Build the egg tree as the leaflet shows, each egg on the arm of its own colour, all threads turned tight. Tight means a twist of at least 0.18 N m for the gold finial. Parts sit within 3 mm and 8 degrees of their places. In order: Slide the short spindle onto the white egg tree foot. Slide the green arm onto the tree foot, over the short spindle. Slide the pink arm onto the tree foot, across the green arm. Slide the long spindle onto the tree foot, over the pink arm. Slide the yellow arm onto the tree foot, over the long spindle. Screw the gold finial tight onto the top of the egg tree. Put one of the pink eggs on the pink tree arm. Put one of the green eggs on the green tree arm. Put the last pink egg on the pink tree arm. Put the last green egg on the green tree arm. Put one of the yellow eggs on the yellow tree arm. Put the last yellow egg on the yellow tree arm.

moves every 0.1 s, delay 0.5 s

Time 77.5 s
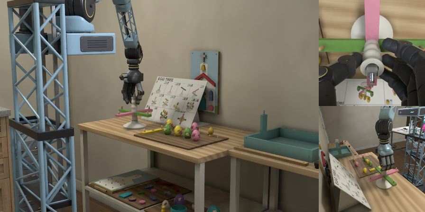C509 R464594855500600500434500575031t500472676i530526678m500526679r470523678e446431789

Rt500498500i500502500r500502500
Rt500495500i500506500m500505500r500506500
Rt500494500i500507500m500506500r500508500
Ri500505500m500505499r500507500
Rm500502499
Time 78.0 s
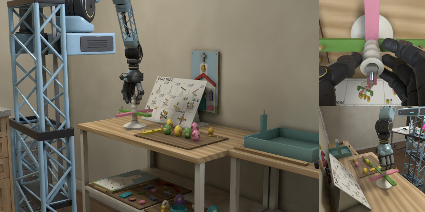C509 R464594856500600500434500575033t500471676i530526678m500527679r470524678e446431788

R500498500r500502500
R500490500
R500481500
R500469499
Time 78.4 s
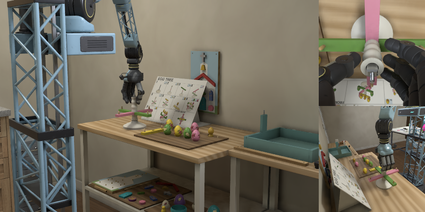C509 R464593855500600500434500575043t500466676i530532678m500532679r470530678e446431788

R501461498t500503500i500498500m500498500r500498500
R504456494t500502499i500499500m500499500r500499500
R508459486t500506499i500497500m500498500r500497500
R515476472t500502500m500498500
